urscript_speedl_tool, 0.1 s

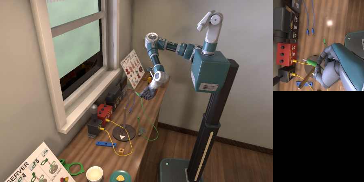R 63 743 1121, -77 57 -30, 28 71 64, 0, tips 17 37 106, 20 54 108, 6 44 66, -10 42 59, -21 41 53. Base. Camera 1006, 3 52 85, 100 -6 0

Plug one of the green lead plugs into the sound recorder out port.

speedl(in_tool([0.004, 0.162, 0.163, -0.08, -0.21, -0.17]), a=5)
rq_move(254)
set_thumb([0.000, 0.000, 0.000])
set_index([0.000, 0.000, 0.000])
set_middle([0.000, 0.000, 0.000])
set_ring([0.000, 0.000, 0.000])
set_little([0.000, 0.000, 0.000])
set_base([0.000, 0.000, 0.00])
